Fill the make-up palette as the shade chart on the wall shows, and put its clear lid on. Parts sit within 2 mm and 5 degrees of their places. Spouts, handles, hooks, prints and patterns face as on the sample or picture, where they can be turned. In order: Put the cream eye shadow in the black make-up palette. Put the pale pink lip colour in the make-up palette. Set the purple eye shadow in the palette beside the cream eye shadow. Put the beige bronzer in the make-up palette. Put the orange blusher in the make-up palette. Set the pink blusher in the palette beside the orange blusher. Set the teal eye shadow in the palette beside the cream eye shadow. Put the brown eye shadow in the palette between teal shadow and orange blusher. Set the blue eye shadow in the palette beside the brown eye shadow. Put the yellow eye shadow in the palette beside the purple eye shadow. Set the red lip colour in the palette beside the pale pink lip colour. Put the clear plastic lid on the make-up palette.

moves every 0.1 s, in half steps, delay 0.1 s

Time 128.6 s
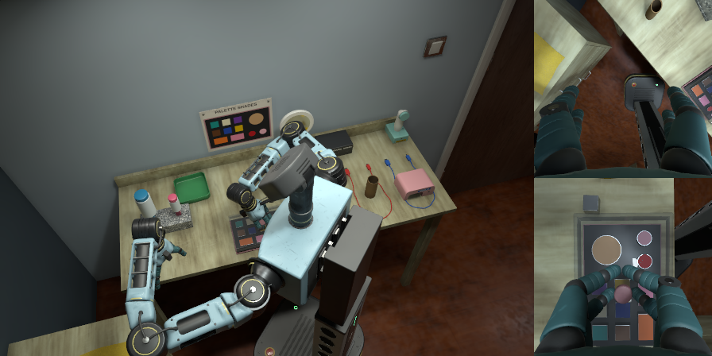C551 R475845471538592508522500402001t519490628i519507627m481518631r481482631e507781520 L396800402500600500553500585112t519566631i519434631m481434631r481566631e407756327

R502518501501500503500
R503516499
R501514498
R503512499
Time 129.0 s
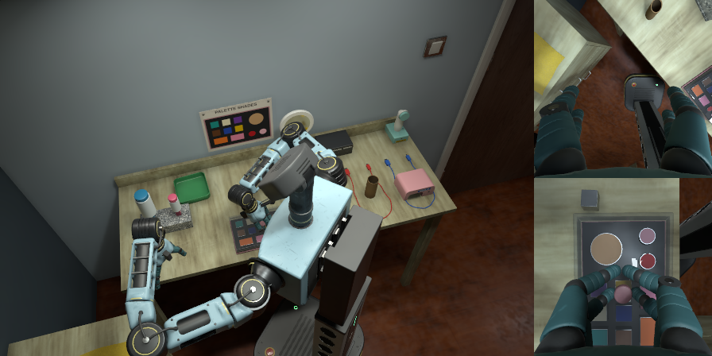C551 R475848472537593509522501402001t519490628i519507627m481518631r481482631e507782520 L396800402500600500553500585112t519566631i519434631m481434631r481566631e407756327

hold
hold
hold
Ri500501500
Rt500495501i500506501m500494498r500505498
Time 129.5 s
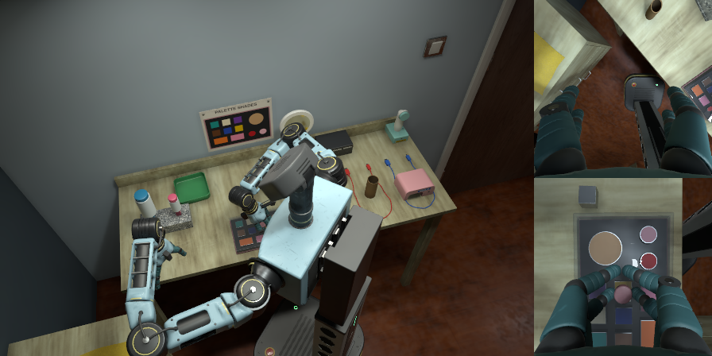C551 R475850471536593509522501402001t519490628i519507627m481518631r481482631e507783520 L396800402500600500553500585112t519566631i519434631m481434631r481566631e407756327

Rt500487502i500515503m500503500r500496500
Rt500482502i500520503m500510500r500490500
Ri500517503m500511501r500490501
Rm500509500
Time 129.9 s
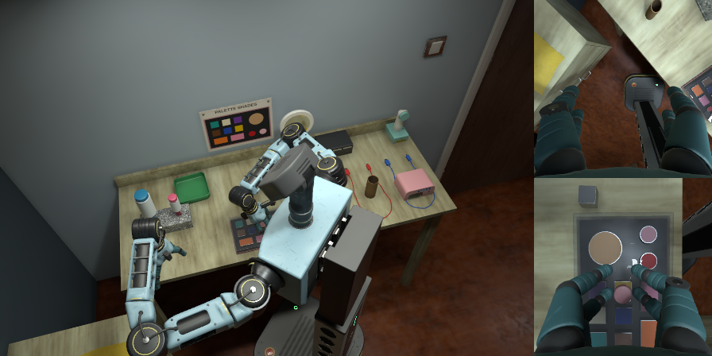C551 R475850471536593509522501402029t519476631i519521630m481523631r481476631e507783520 L396800402500600500553500585112t519566631i519434631m481434631r481566631e407756327

Rm500504500
Ri500502500m500501500
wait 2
R500492500t500488501i500512500m500512500r500488500e495490501
R502482501t500486501i500514500m500514500r500486500
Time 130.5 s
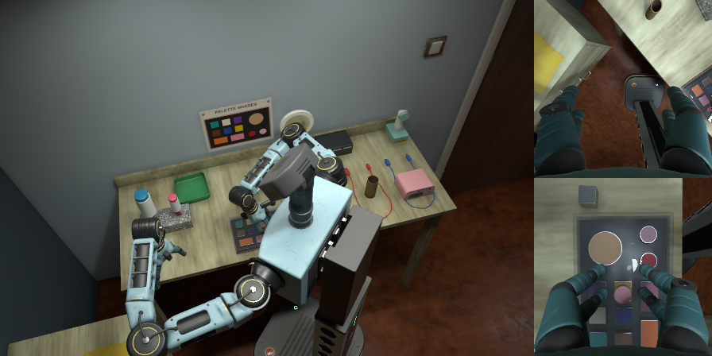C551 R475850471536593509522501402041t519471631i519529631m481529631r481471631e507783520 L396800402500600500553500585112t519566631i519434631m481434631r481566631e407756327

R503462502t500488500
R509444505
R516426512
R527416521
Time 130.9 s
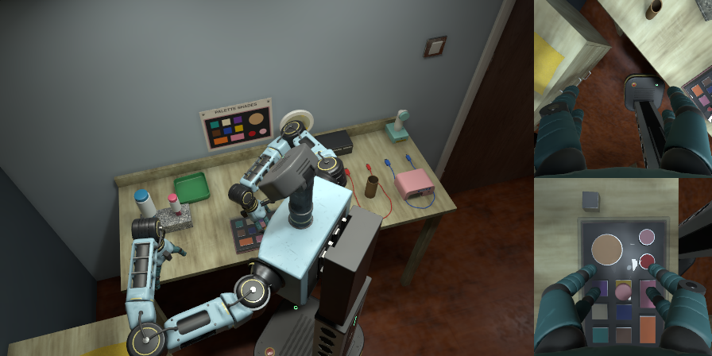C551 R475845472536593509522501402068t519458631i519541631m481542631r481458632e507780521 L396800402500600500553500585112t519566631i519434631m481434631r481566631e407756327

R542412536
R558410548i500501500
R575412562
R583418569
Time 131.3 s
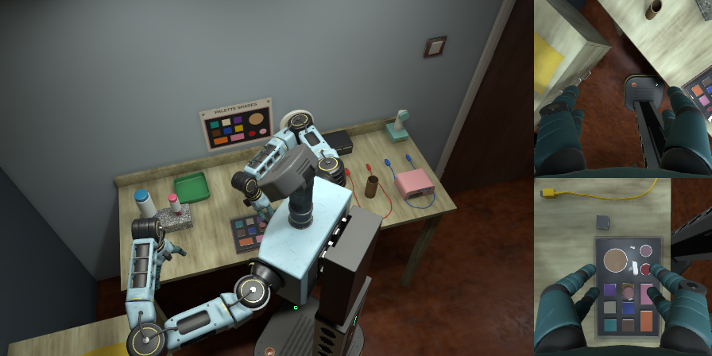C551 R480832476536593509522501402069t519457631i519542631m481543631r481457631e515774524 L396800402500600500553500585112t519566631i519434631m481434631r481566631e407756327

R577434563
R563452551
R539472532
hold
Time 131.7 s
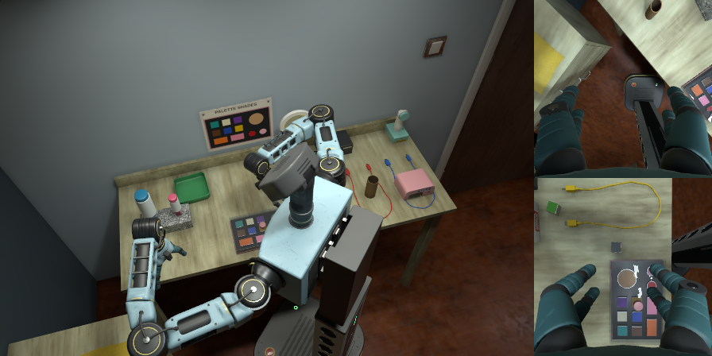C551 R491821486535593509522501402069t519457631i519543631m481543631r481457631e532768527 L397800402500600500553500585112t519566631i519434631m481434631r481566631e407756327

hold
R504498500
hold
hold
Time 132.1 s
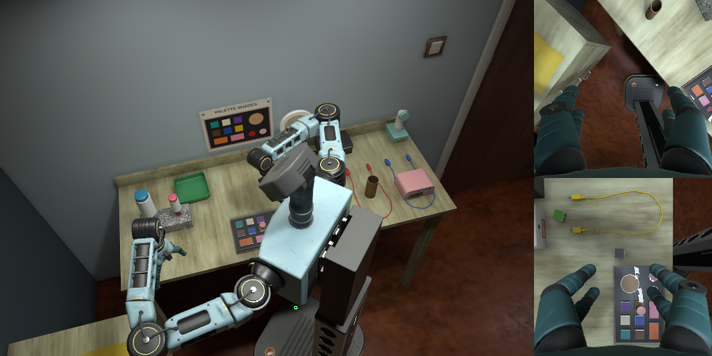C551 R493820488536593509522501402069t519457631i519543631m481543631r481457631e536767527 L396800402500600500553500585112t519566631i519434631m481434631r481566631e407756327

hold
hold
hold
hold
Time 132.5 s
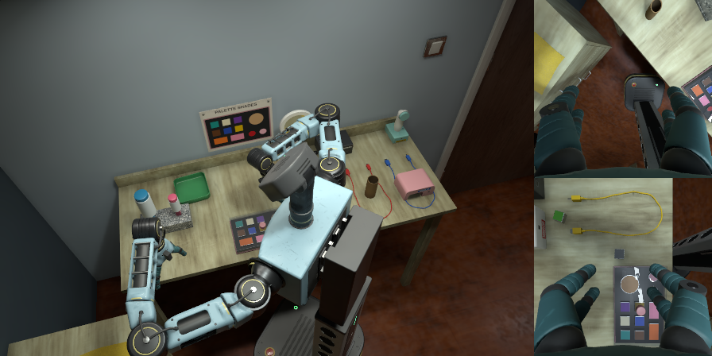C551 R494820488536593509522501402069t519457631i519543631m481543631r481457631e536767527 L397800402500600500553500585112t519566631i519434631m481434631r481566631e407756327

hold
hold
hold
hold
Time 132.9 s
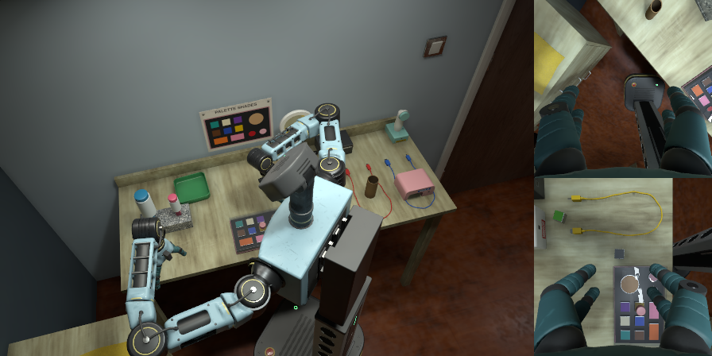C551 R493820488536593509522501402069t519457631i519543631m481543631r481457631e536767527 L396800402500600500553500585112t519566631i519434631m481434631r481566631e407756327

done
